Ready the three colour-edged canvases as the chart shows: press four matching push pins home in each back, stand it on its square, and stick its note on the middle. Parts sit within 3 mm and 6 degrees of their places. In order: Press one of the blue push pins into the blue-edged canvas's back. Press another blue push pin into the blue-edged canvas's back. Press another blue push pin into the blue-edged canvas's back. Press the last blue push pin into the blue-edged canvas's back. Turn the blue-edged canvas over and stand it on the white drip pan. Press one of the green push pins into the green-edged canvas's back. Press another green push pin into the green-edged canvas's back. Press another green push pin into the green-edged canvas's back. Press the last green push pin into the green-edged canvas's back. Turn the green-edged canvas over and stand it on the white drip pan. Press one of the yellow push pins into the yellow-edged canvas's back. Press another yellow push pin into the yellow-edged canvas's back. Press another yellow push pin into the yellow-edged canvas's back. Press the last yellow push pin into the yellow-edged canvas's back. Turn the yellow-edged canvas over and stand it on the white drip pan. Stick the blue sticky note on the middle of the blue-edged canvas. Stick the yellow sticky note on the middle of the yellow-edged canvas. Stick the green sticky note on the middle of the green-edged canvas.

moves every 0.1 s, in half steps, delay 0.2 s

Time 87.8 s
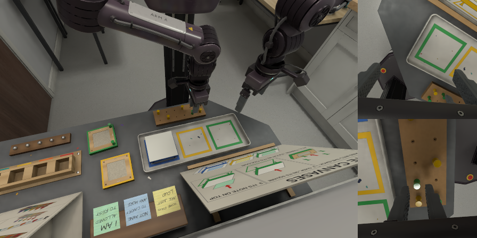C556 R513645359499600500474500597023e448544350 L557616346500600500424500435110e616528383

hold
R497498501
R496498500
hold
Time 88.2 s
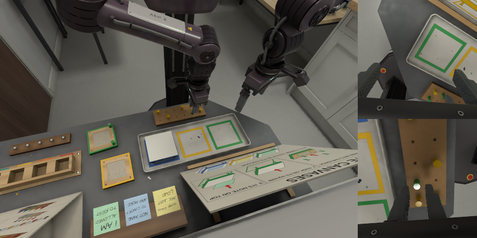C556 R513645359500600500474500597023e448544350 L557616346500600500424500435110e617528383

hold
hold
R498516504
R497534503
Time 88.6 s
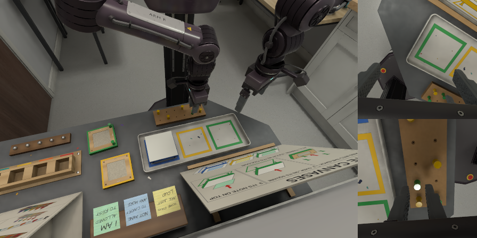C556 R513645359500600500474500597023e447544350 L557616346500600500424500435110e617528383

R497534501498498499500
R497526501
R498514504
hold
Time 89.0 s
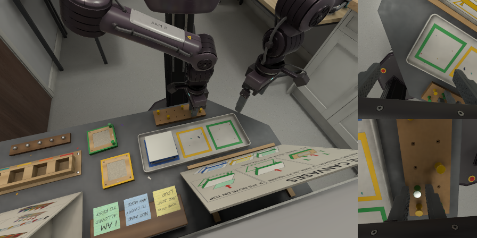C556 R513651359500600500473500596023e448547351 L557616346500600500424500435110e617528383

hold
R497498501500500500477
hold
hold
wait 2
